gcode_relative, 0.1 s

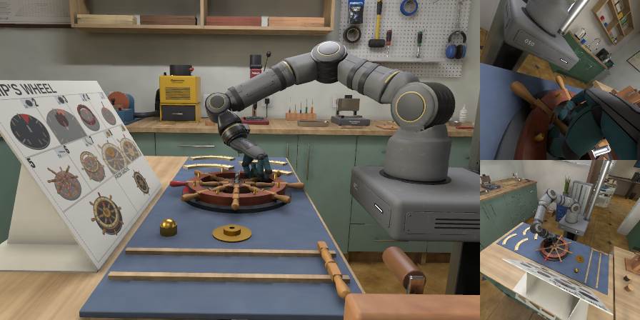R 416 -45 27, -12 4 -99, -67 74 11, 8, tips 15 24 90, 15 52 92, 6 38 54. Base. Camera 450 808 268, 1 -98 -21, -100 -2 1

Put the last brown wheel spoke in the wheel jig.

G91 G1 X0.0 Y0.0 Z0.0 A0.0 B0.0 C0.0 S9.6
M100 (middle) 0.0 0.0 1.6
